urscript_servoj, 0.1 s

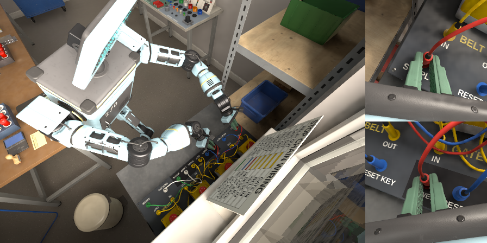R joints 103 -7 -112 62 46 -55 85, 631 88 50, 63 8 -77, 13 -99 0, 12. L joints 91 38 -85 70 52 -40 38, 711 273 50, 63 -10 -77, -15 -99 1, 12. Torso joints 429. Base. Camera 646 -311 983, -23 44 -87, 90 44 -1
servoj([1.8059, -0.1175, -1.9574, 1.0784, 0.8077, -0.9636, 1.4908]) # right
rq_move(227) # right
servoj([1.5898, 0.6581, -1.4834, 1.2199, 0.9110, -0.7052, 0.6622]) # left
rq_move(227) # left
set_torso([0.429])
set_base([0.000, 0.000, 0.0000])

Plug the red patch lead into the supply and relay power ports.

servoj([1.8083, -0.1160, -1.9598, 1.0840, 0.8026, -0.9696, 1.4940]) # right
rq_move(203) # right
servoj([1.5923, 0.6551, -1.4844, 1.2159, 0.9103, -0.7165, 0.6663]) # left
rq_move(203) # left
set_base([0.000, 0.000, 0.0001])
